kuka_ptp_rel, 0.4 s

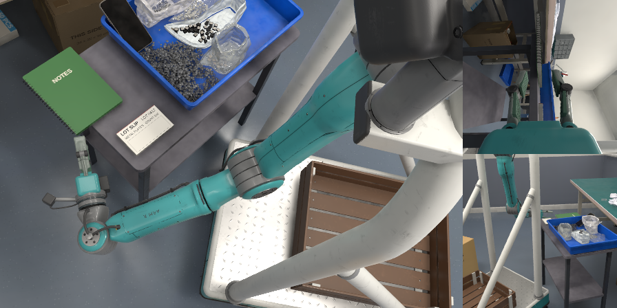R joints -30 11 60 -89 -95 -161, 819 32 662, 42 -91 1, 0 1 100, 46. Camera 582 415 1726, -11 -39 -91, -97 -16 19

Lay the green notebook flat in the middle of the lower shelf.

PTP_REL {A1 4.22, A2 -0.61, A3 0.78, A4 -1.38, A5 4.00, A6 -0.23}
